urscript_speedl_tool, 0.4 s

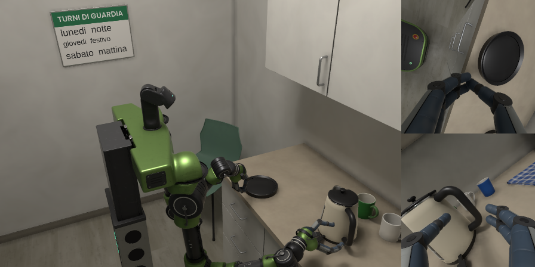R 472 982 994, 98 7 20, 14 50 -86, 63, tips 0 -40 145, 12 39 147, -12 40 147. L 158 1017 1363, 25 94 23, 76 -34 55, 0, tips 0 5 144, 12 -3 146, -12 -3 146. Camera 2007, -2 46 89, 100 5 0

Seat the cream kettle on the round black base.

speedl(in_tool([-0.001, 0.003, 0.102, 0.00, 0.00, 0.00]), a=5) # right
rq_move(127) # right
set_thumb([0.000, 0.000, 0.000]) # right
set_index([0.000, 0.000, 0.000]) # right
set_middle([0.000, 0.000, 0.000]) # right
speedl(in_tool([0.000, 0.000, 0.000, 0.00, 0.00, 0.00]), a=5) # left
rq_move(255) # left
set_thumb([0.000, 0.000, 0.000]) # left
set_index([0.000, 0.000, 0.000]) # left
set_middle([0.000, 0.000, 0.000]) # left
